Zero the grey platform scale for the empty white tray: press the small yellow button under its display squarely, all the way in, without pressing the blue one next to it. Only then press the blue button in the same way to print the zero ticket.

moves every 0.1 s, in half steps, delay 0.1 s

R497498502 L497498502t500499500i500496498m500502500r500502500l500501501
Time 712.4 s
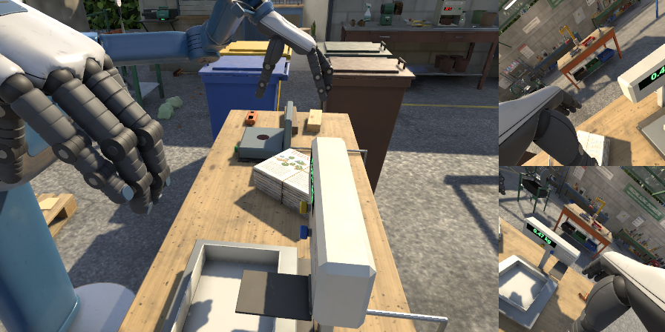C531 R456547323500600500599500488136t521485675i530648677m506649678r482650673l460647646e320503292 L525571459499600500401499512136t522515675i530351677m506351678r482350673l460353646e454557557

Lt502494501i502494498m500516502r499513502l499510505
L498498504t504480504i503494498m499516502r498516503l496513507
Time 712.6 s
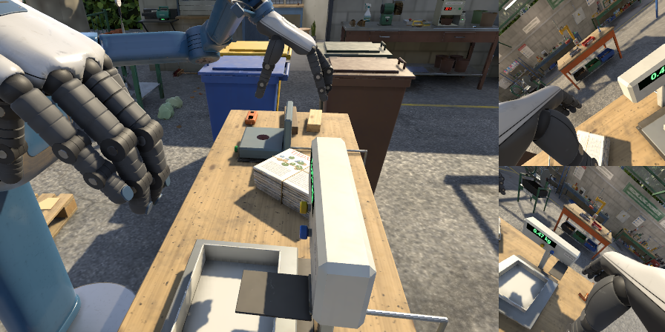C531 R456547323500600500599500488136t521485675i530648677m506649678r482650673l460647646e320503292 L525571459499600500401499512136t522515675i530350676m506352678r482351673l460354646e454557557

Lt504466505i503494497m498513502r495516503l496513506
Lt503464503i502494497m499515500r495516501l497514505
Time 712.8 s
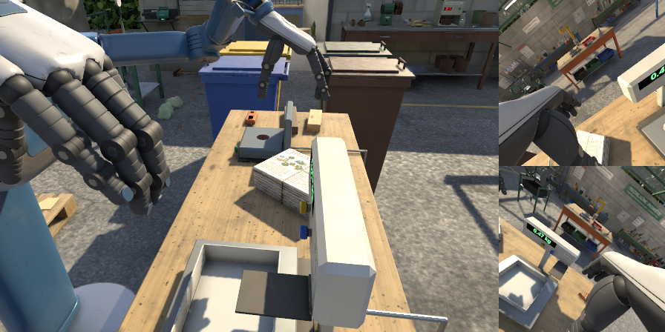C531 R456547323500600500599500488136t521485675i530648677m506649678r482650673l460647646e320503292 L525571459499600500401499512126t524503678i532345675m505365680r481364675l458364651e454557557

R496496505 Lt503463499i501494497m500515499r497516501l499509503
Lt504464496i501494497m500515499r500516500l501508502
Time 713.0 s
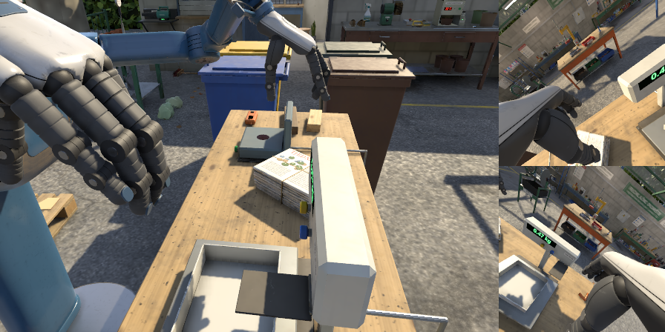C531 R456547323500600500599500488136t521485675i530648677m506649678r482650673l460647646e320503292 L525571459499600500401499512097t526478680i533346675m504373680r477373676l456372654e454557557

Lt504467494i501494497m500515498r501515499l502506501
Lt504469492i501494497m500515497r502515499l501505501
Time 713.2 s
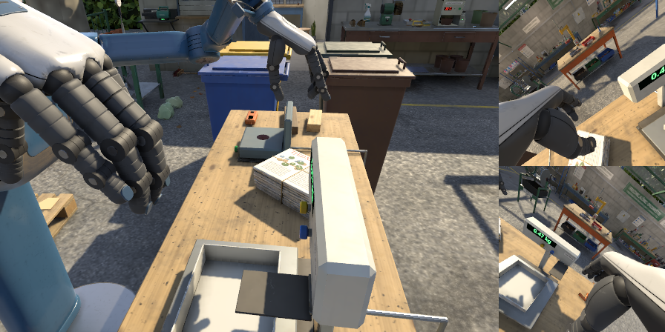C531 R456547323500600500599500488136t521485675i530648677m506649678r482650673l460647646e320503292 L525571459499600500401499512071t529456678i533345675m504383679r477384676l456376655e454557557

Lt504470490m501515497r502515498l501505501
Lt504474489m501514496r502515497l501505500
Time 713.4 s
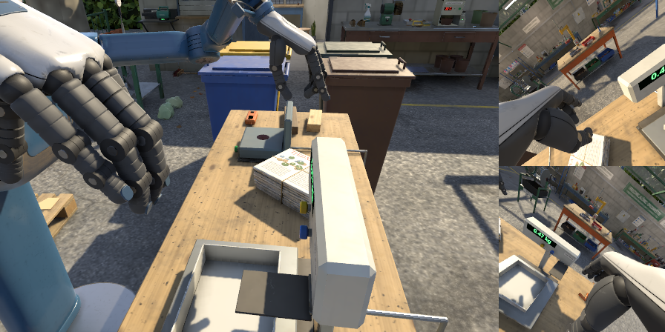C531 R456547323500600500599500488136t521485675i530648677m506649678r482650673l460647646e320503292 L525571459499600500401499512046t531437673i533345675m505393677r478393675l457379656e454557557

Lt503481490m501514495r502514497
Lt502490494m501514495r502514496l501503500
